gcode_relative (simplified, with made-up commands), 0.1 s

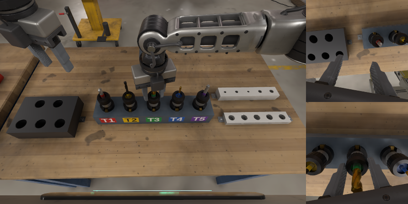R 392 -2 128, 0 0 -100, 26 -96 0, 41. L 387 234 267, 0 0 -100, -30 -95 0, 53. Base. Head 0 57. Camera 110 0 523, 54 0 -84, 0 -100 0

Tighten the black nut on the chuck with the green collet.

T1 G91 G1 X0.0 Y0.0 Z0.0 A0.0 B0.0 C-12.1 S31.1
